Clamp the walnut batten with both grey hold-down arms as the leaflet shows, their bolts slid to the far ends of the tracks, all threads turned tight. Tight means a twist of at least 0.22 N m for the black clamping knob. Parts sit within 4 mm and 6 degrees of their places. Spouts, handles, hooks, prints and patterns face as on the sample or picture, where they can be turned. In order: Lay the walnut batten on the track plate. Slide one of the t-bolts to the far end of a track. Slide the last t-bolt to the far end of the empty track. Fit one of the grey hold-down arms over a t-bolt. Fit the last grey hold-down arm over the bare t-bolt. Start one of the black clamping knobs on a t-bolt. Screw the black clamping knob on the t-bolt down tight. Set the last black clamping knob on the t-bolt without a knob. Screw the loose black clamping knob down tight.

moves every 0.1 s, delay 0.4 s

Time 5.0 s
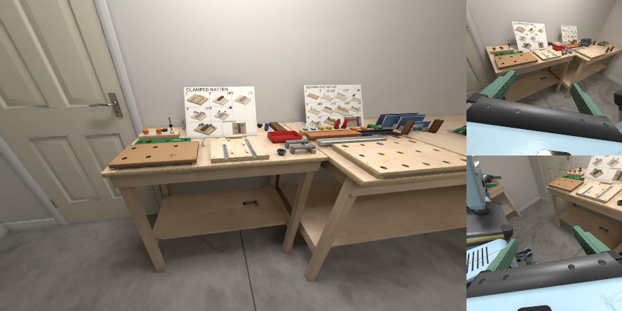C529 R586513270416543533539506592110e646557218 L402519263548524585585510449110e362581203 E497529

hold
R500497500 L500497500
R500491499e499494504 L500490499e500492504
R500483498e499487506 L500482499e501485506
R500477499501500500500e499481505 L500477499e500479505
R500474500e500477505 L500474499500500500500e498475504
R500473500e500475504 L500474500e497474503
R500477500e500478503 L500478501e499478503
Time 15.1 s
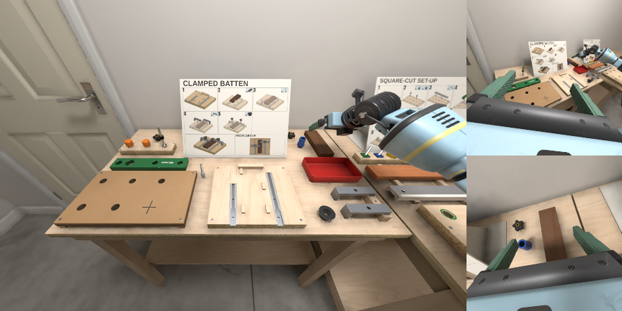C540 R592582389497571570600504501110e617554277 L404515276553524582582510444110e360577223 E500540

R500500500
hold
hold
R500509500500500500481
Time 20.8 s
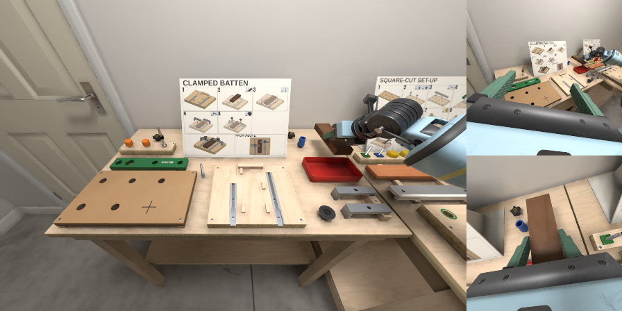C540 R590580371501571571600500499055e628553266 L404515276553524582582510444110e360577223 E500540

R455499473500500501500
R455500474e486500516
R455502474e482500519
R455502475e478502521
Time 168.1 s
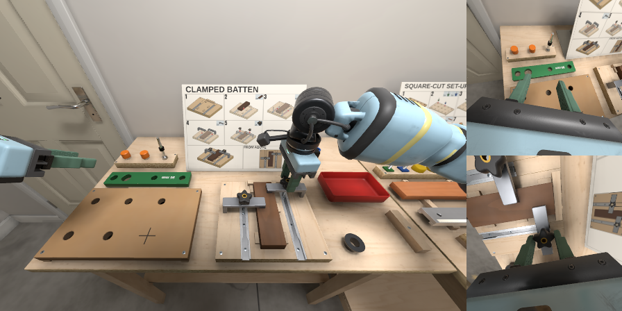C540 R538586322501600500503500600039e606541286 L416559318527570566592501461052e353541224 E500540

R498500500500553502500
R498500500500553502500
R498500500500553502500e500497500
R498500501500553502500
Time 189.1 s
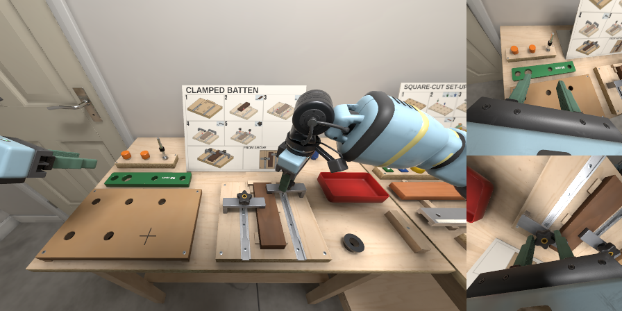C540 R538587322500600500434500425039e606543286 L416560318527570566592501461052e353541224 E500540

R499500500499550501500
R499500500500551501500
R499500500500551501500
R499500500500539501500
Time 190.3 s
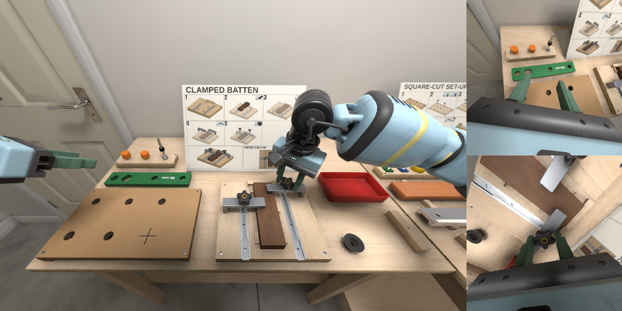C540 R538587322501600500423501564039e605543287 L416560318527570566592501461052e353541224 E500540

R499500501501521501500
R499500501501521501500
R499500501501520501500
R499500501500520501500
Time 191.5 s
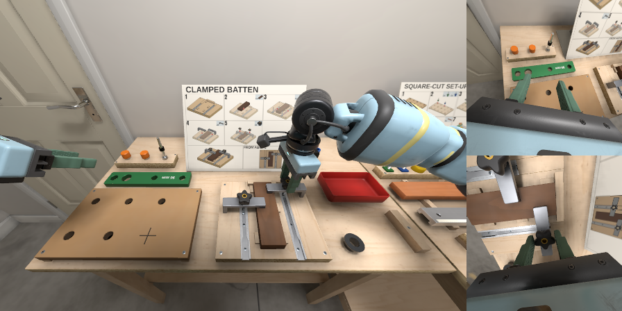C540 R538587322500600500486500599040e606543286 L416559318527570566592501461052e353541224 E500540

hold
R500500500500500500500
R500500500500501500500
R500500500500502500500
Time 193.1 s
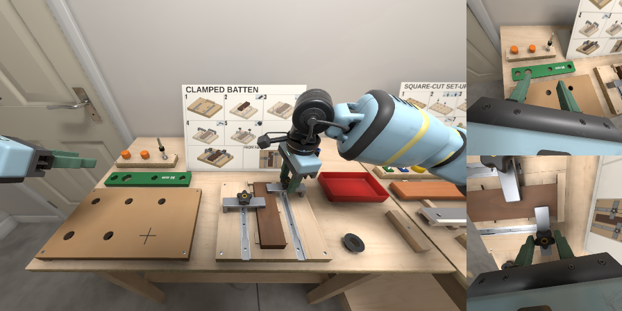C540 R538587322500600500485500599040e606543286 L416559318527570566592501461052e353541224 E500540

R500500501500508500500
R500500501500511500500
R499500501501511500500
R499500501501508500500
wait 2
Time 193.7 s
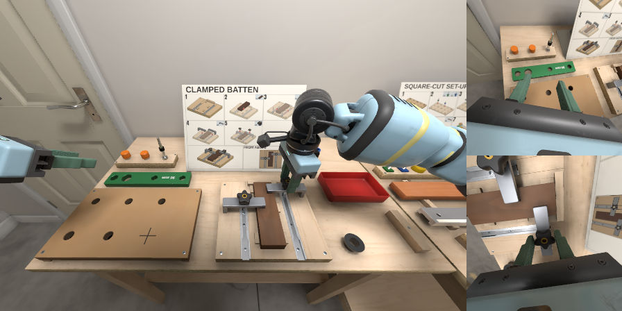C540 R538587322500600499491501600040e606543286 L416559318527570566592501461052e353541224 E500540

R500500501500501501510
hold
R500500500500501500500
hold
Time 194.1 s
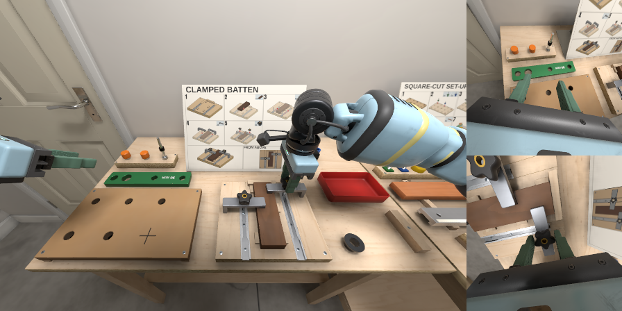C540 R538587322500600500499500600040e606543287 L416559318527570566592501461052e353541224 E500540

hold
R500500500500494500500
R500500500500487500500
R500500500500490500500
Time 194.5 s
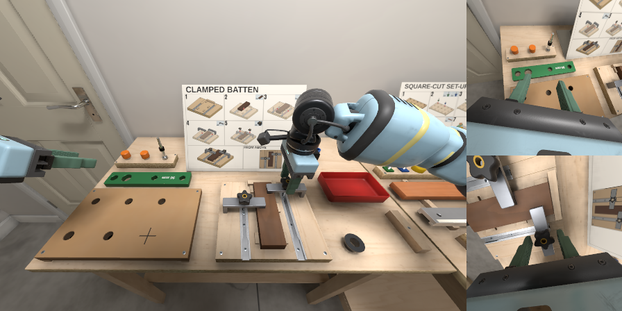C540 R538587322500600500500500600050e606543286 L416559318527570566592501461052e353541224 E500540

hold
hold
R500500500500500500495
hold
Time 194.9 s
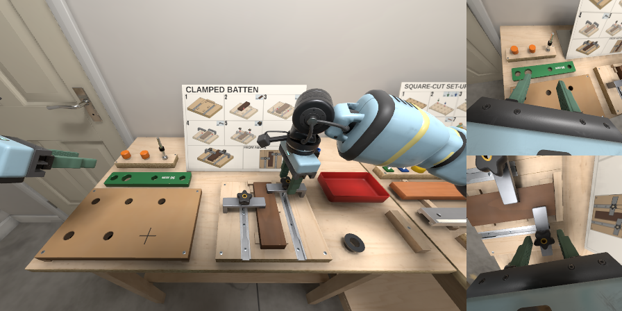C540 R538587322500600500489500599050e606543286 L416559318527570566592501461052e353541224 E500540

R500500500500500500495
hold
R500500501500500500495
hold
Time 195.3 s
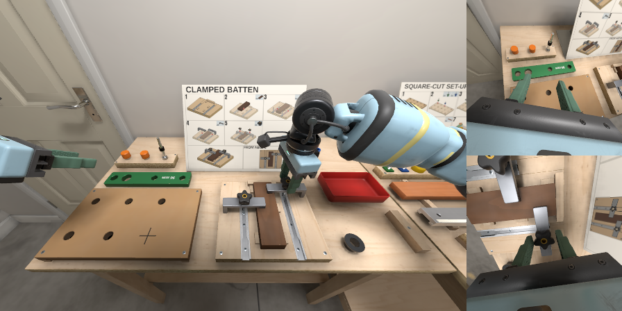C540 R538587322500600500488500599045e606543286 L416559318527570566592501461052e353541224 E500540

R500500501500501500495
R500500501500504500500
R500500501500509500500
R500500501500508500500
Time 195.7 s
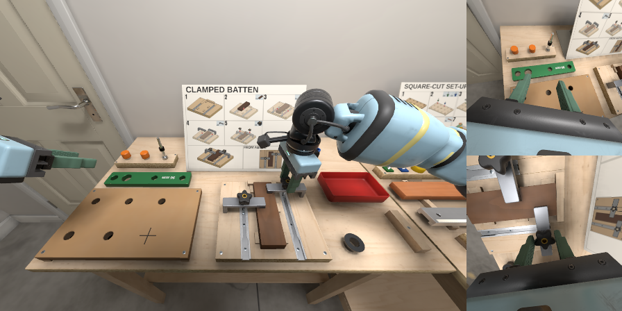C540 R538587322500600500487500599040e606543286 L416559318527570566592501461052e353541224 E500540

hold
hold
R499500501500502500513
hold
hold
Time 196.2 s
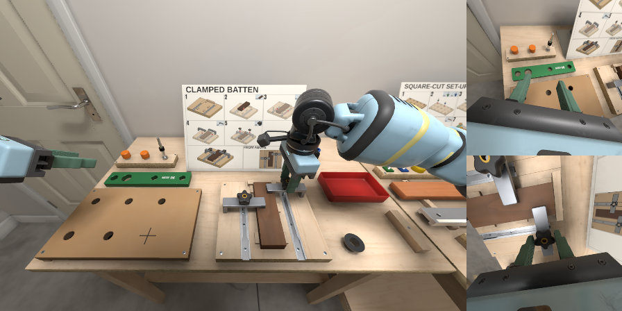C540 R538587322500600500494500600040e606543286 L416559318527570566592501461052e353541224 E500540

hold
hold
hold
R501491499501501501500
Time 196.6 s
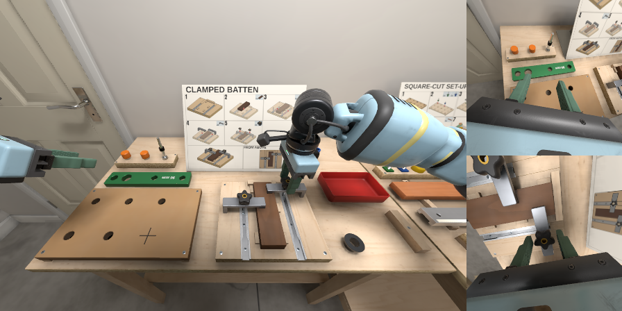C540 R538587322500600500495500600053e605543287 L416559318527570566592501461052e353541224 E500540

R501481497
R502477492500504503500
R502479487500508506500
R504482483500510509500
R505484479500512511503e526496481
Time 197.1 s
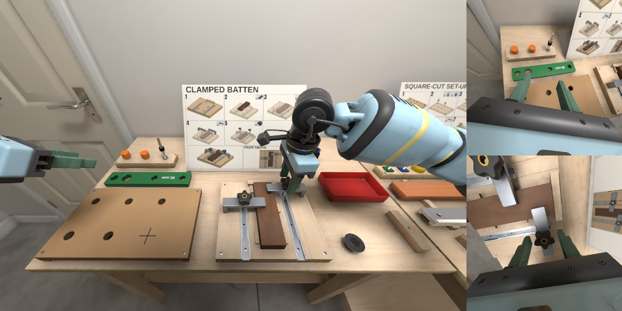C540 R538585322500600500496500600053e606542286 L416559318527570566592501461052e353541224 E500540

R505484478501513512500e526496479
R505483478502513511500
R505483478502513511500
R505483478503513511504
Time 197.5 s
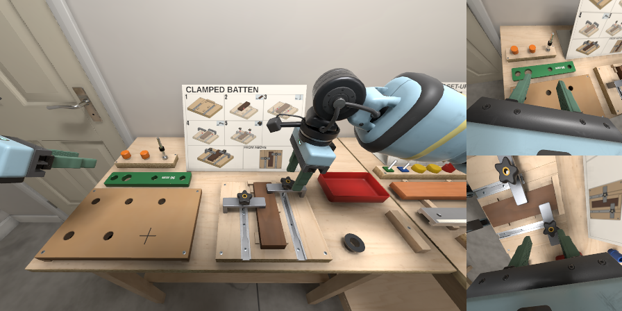C540 R539576317491600501507499600053e611540283 L416559318527570566592500461052e354541224 E500540

R505483479503513511500
R505483479503512511500
R506484480504512510500
R505485481504511509500
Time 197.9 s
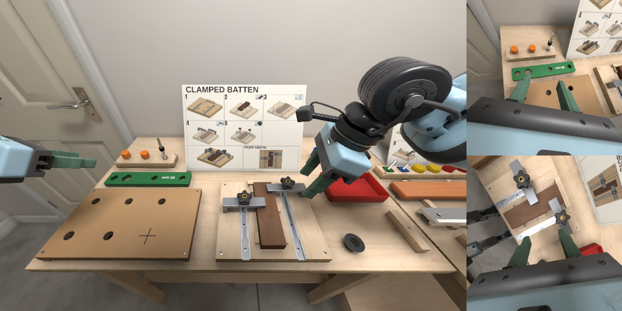C540 R541568307475596508527499596056e622539273 L416559318527570566592500461052e353541224 E500540

R504488486504509507500
R503492491503506505500
R501496496
hold
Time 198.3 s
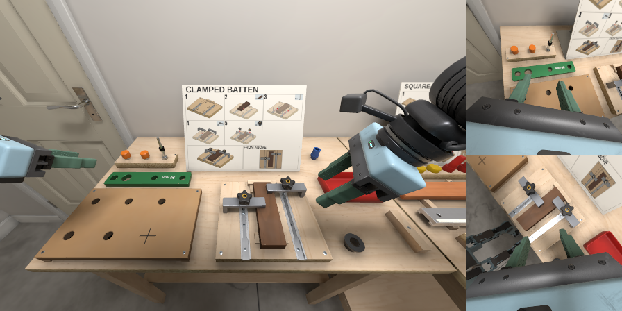C540 R543561298462591520545500589060e632538261 L416559318527570566592500461052e353541224 E500540

R500500500
hold
hold
hold
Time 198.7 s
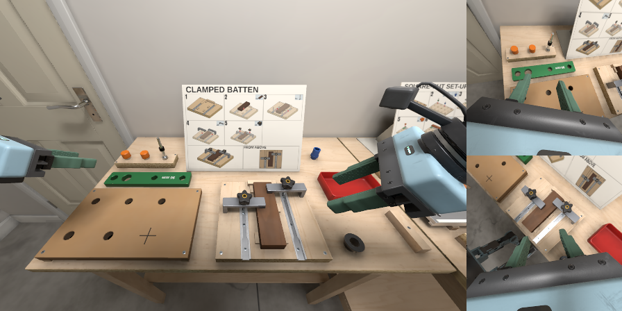C540 R545557293458586527554500584060e636538254 L416559318527570566592501461052e353541224 E500540

hold
hold
hold
hold
R500500500500501500500
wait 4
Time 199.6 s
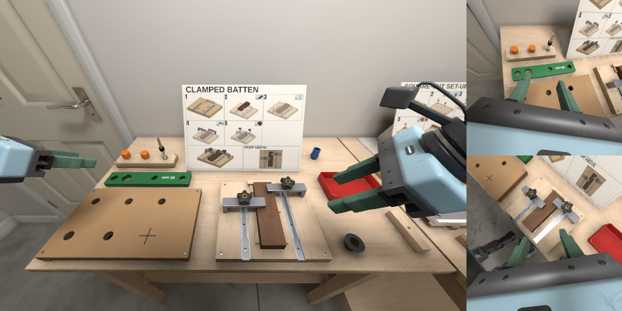C540 R545557293458586527554500584060e636538254 L416559318527570566592501461052e353541224 E500540

hold
hold
hold
hold
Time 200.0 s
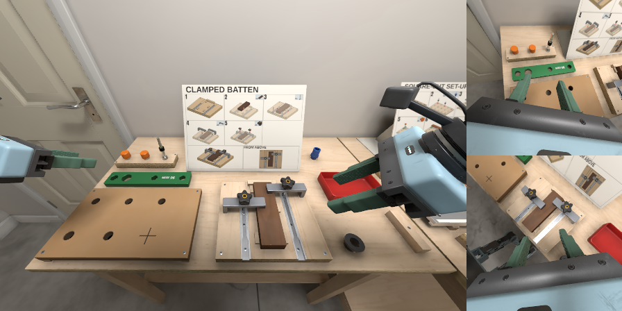C540 R545557293458586527554500584060e636538254 L416559318527570566592501461052e353541224 E500540

done
